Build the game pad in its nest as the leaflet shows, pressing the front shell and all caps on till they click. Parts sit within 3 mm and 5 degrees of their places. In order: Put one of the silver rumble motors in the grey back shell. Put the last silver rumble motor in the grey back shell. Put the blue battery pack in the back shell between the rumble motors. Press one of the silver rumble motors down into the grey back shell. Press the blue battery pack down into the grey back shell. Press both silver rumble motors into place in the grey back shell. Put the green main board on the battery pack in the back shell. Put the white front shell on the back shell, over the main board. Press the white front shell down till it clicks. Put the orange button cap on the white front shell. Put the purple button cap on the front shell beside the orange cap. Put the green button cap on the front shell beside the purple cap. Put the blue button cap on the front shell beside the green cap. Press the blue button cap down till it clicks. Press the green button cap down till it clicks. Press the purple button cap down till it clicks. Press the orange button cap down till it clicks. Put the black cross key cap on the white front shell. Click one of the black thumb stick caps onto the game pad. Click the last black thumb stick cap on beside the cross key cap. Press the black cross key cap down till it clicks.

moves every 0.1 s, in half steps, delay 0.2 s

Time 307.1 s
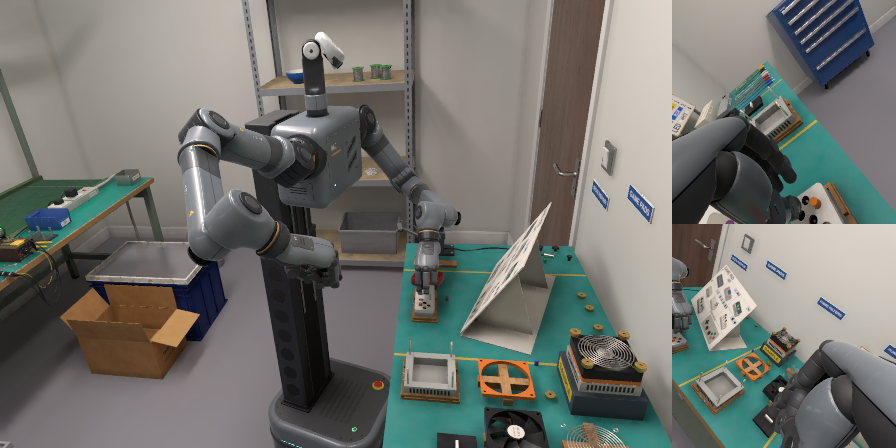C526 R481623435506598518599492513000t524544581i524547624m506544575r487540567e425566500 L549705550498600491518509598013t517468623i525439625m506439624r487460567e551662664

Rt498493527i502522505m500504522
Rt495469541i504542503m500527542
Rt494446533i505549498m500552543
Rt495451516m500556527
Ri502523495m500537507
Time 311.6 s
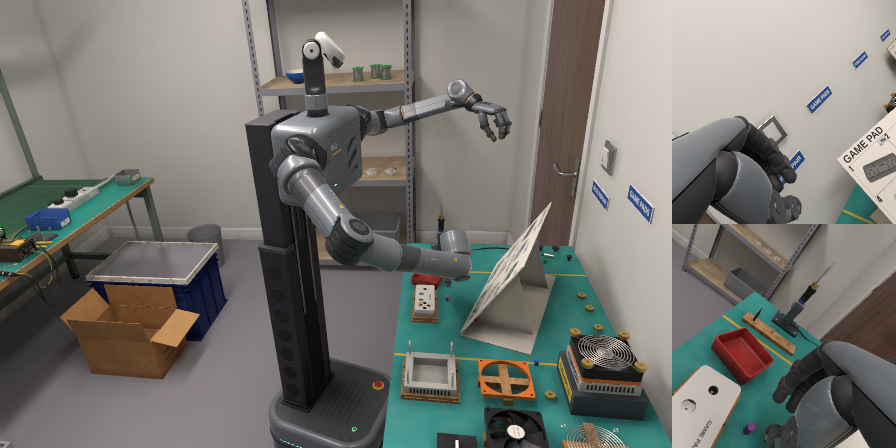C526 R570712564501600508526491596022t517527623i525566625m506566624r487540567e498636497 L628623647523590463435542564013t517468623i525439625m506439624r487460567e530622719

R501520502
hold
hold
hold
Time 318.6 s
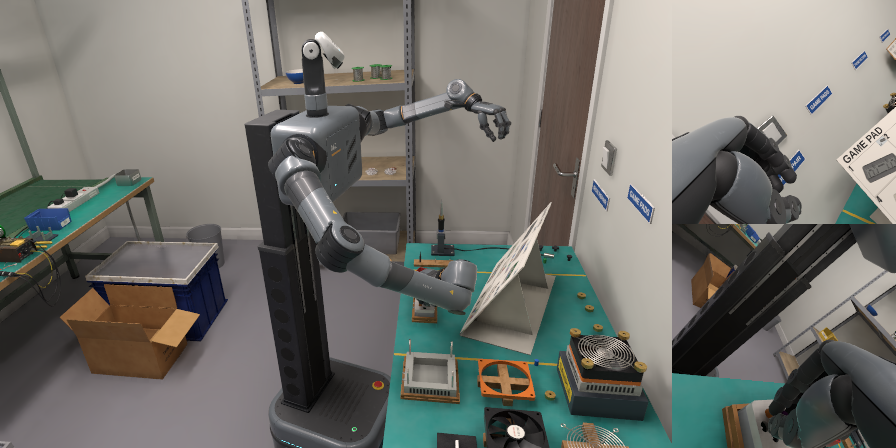C526 R547714544501594533443473578000t516537623i524551625m506555624r486542556e490636493 L627623648523590463435542563013t517468623i525439625m506439624r487460567e530622719

hold
hold
R499504498
R501508497
R501508497
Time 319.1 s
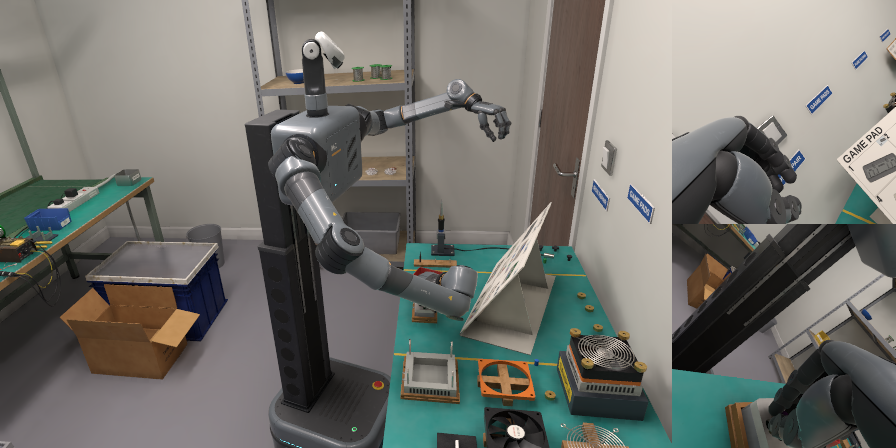C526 R547715544501594535443472577000t516537623i524551625m506555624r486542556e490637494 L627623648523590463435542563013t517468623i525439625m506439624r487460567e530622719

R499508498
hold
hold
hold
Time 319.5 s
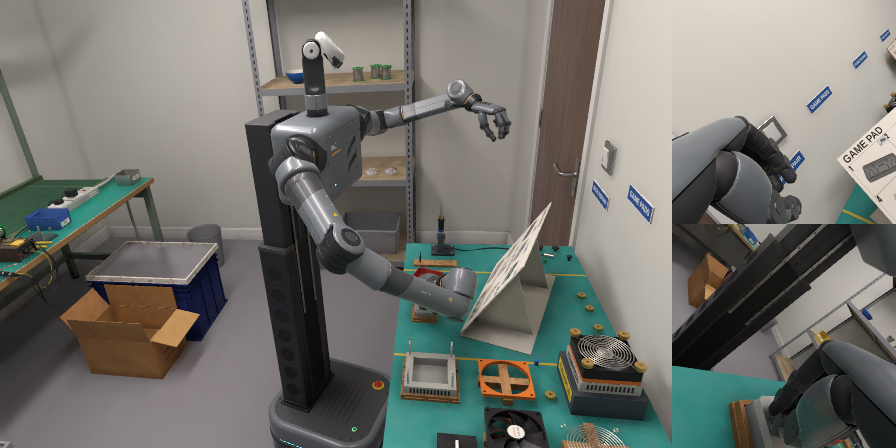C526 R547716544502593535443472577000t516537623i524551625m506556624r486542556e491637494 L627623648523590463435542563013t517468623i525439625m506439624r487460567e530622719

R499502498
R498502496
hold
R497502495
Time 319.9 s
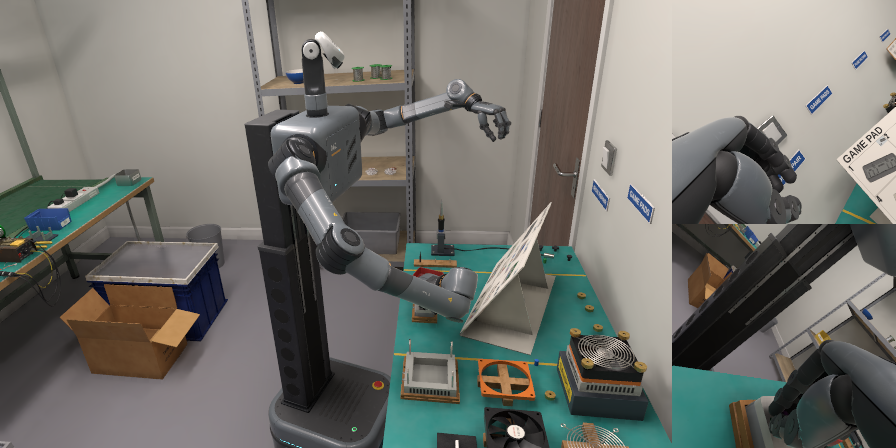C526 R547716543502594535443472577000t516538623i524551625m506556624r486542556e491637494 L627623648523590463435542563013t517468623i525439625m506439624r487460567e530622719

Rt502506498i500498499m500494497
hold
hold
R501500497
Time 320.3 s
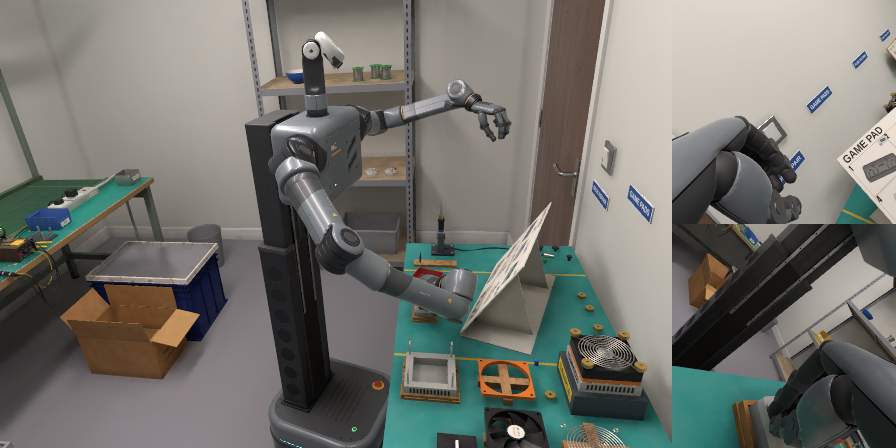C526 R547716543501594535443472577000t516537623i524551625m506556624r486542556e490637494 L627623648523590463435542563013t517468623i525439625m506439624r487460567e530622719

R499500494497500499500
R499498498485500502500
R502498504472500507500
R501500506465500508500t501509498i500496499
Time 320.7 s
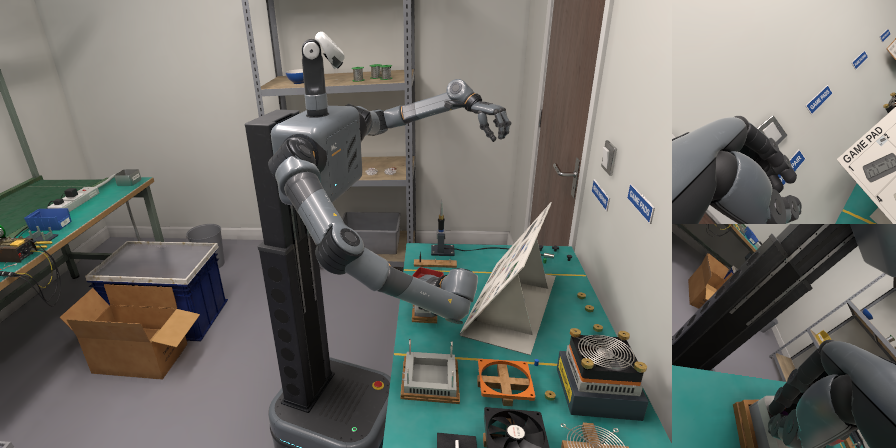C526 R547716542501595531443475578000t517537623i524552625m506555624r486542556e491636493 L627623648523590463435542563013t517468623i525439625m506439624r487460567e530622719

R503502510467500507500t500507498i500497499
R503502510476500506500
R502502508486500503500t500507498
Rt500508498
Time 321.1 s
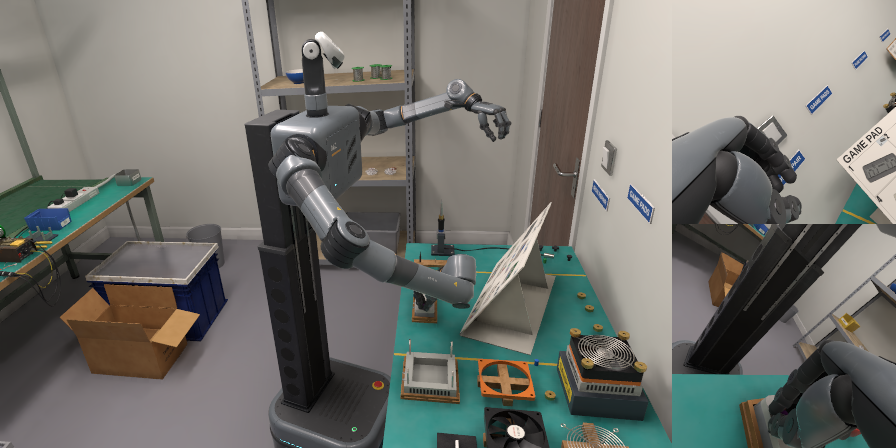C526 R547716543496599511444489582000t517537623i524552625m506555624r486542556e496632494 L627623648523590463435542563013t517468623i525439625m506439624r487460567e530622719

Rt500509497i500496499
Rt500510497m500494498
hold
Rm500494497
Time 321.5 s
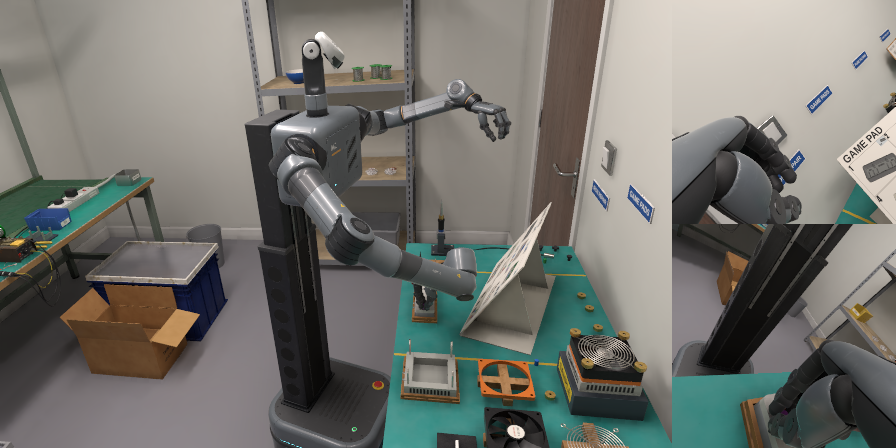C526 R547716544495600507444492582000t517537623i524552625m506555624r486542556e497631494 L627623648523590463435542564013t517468623i525439625m506439624r487460567e530622719

R500496500
R499492498503500501500
R502492499517500498500
R502496499531500494500
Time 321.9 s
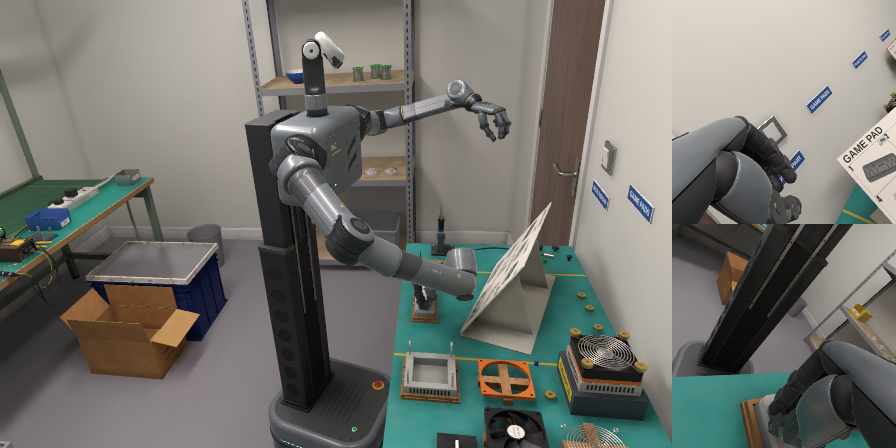C526 R547715544495600507444491582000t517537623i524551625m506555624r486542556e496631494 L628623648523590463435542563013t517468623i525439625m506439624r487460567e530622719

R500502496538500490500
R498504492536500491500
R499508494524500494500
R499508498
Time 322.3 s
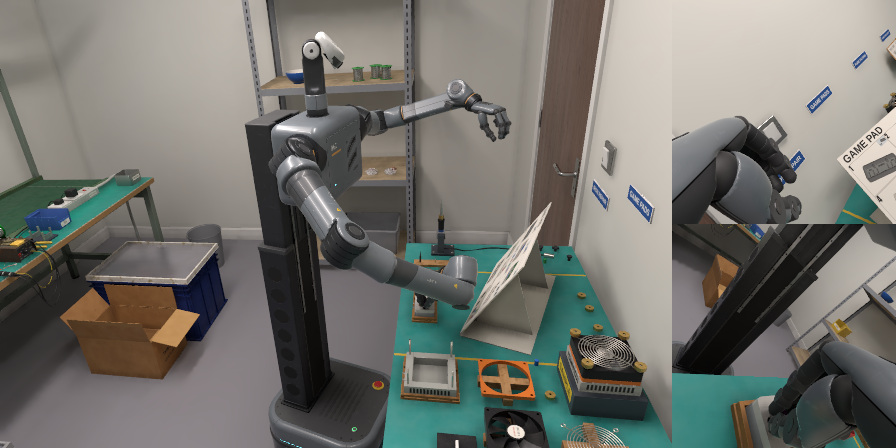C526 R548715544501595531443475578000t517537623i524551625m506555624r486542556e491636494 L627623648523590463435542564013t517468623i525439625m506439624r487460567e530622719

hold
hold
R500502500
hold
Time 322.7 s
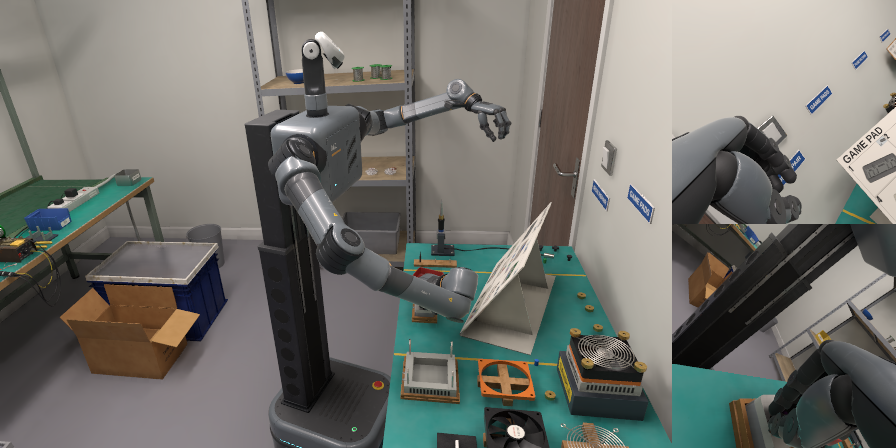C526 R548716543502594535443472577000t517537623i524551625m506555624r486542556e491637494 L628623648523590463435542563013t517468623i525439625m506439624r487460567e530622719

hold
hold
R499500498
R500502496
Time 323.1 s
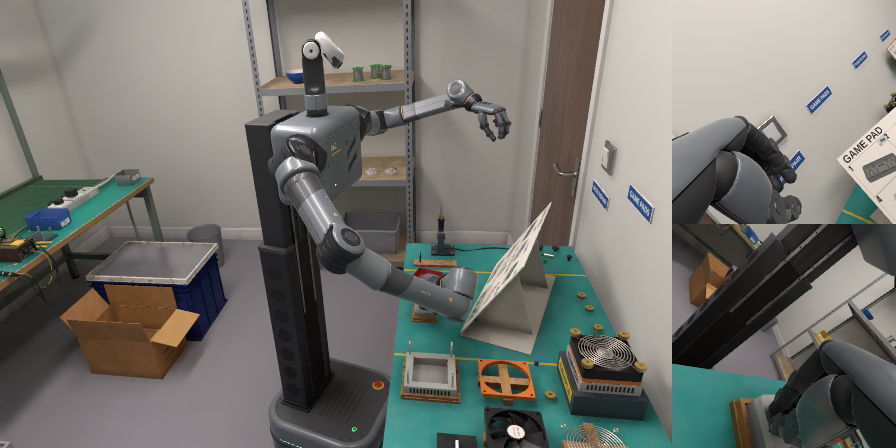C526 R548716543502594535443472577000t517538623i524552625m506556624r486542556e491637494 L627623648523590463435542563013t517468623i525439625m506439624r487460567e530622719

R500502496
hold
hold
R499500498
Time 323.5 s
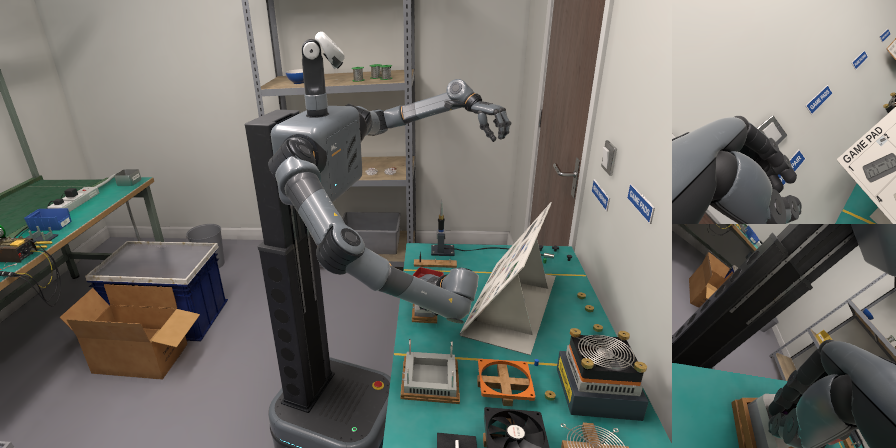C526 R548716543502594535443472577000t517537623i524551625m506555624r486542556e491637494 L627623648523590463435542563013t517468623i525439625m506439624r487460567e530622719

R498500496498500501500
R500500500486500503500
R501498506472500507500t500508498
R502500508465500508500t500507498i500497499m500495498
R502500508467500507500
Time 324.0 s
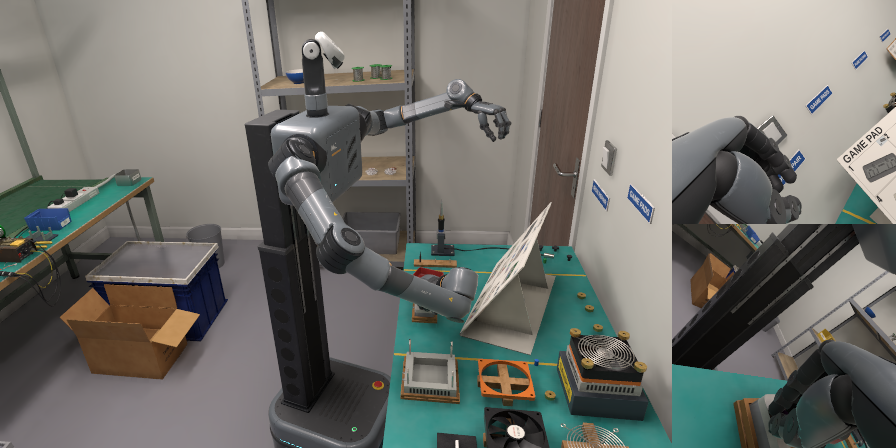C526 R548716543499597525443479579000t517537623i524551625m506556624r486542556e492635494 L627623648523590463435542563013t517468623i525439625m506439624r487460567e530622719

R501500506475500505500t500506498i500498499
R502502504486500503500
hold
R500502500t500507497i500497499m500494497
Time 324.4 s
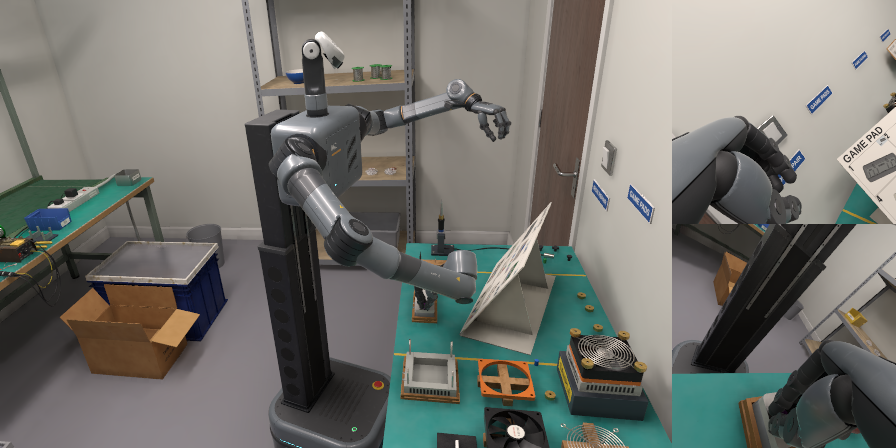C526 R548716544495600507444491582000t517537623i524551625m506556624r486542556e497631494 L627623648523590463435542563013t517468623i525439625m506439624r487460567e530622719

Rt500508497
Rt500509497i500496499
Rt500507498i500497499m500495498
Rt500502500i500499500m500498500
